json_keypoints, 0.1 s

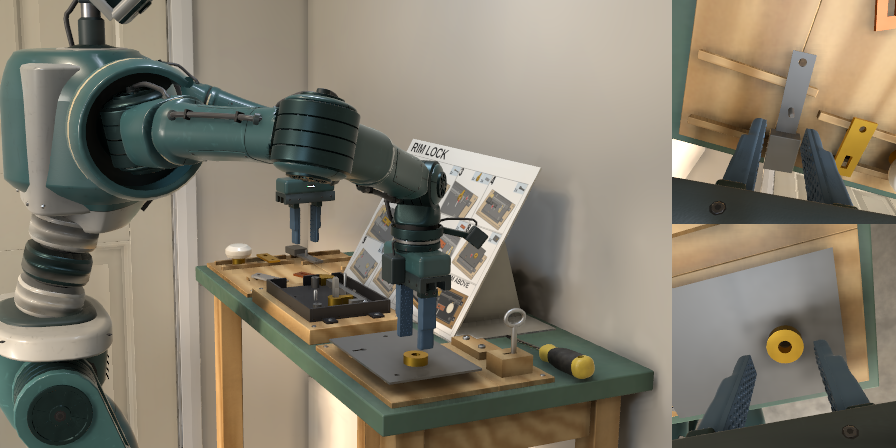R 394 -326 59, 1 1 -100, 1 -100 -1, 50. L 499 365 49, 0 1 -100, -99 -11 0, 31. Base. Camera -223 -1514 477, 38 90 -20, 92 -39 0
{"right": {"points": [392.9, -326.9, 178.8, 393.4, -290.6, 59.2, 393.9, -360.9, 58.5]}, "left": {"points": [499.0, 364.6, 169.4, 473.7, 362.5, 49.4, 524.2, 368.1, 49.4]}, "base": [0.0, 0.0, 0.000]}

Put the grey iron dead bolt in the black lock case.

{"right": {"points": [392.9, -326.9, 178.8, 393.4, -290.6, 59.2, 394.0, -360.9, 58.5]}, "left": {"points": [498.6, 364.6, 167.5, 473.1, 361.9, 47.5, 523.6, 367.7, 47.5]}, "base": [-0.1, 0.2, 0.000]}
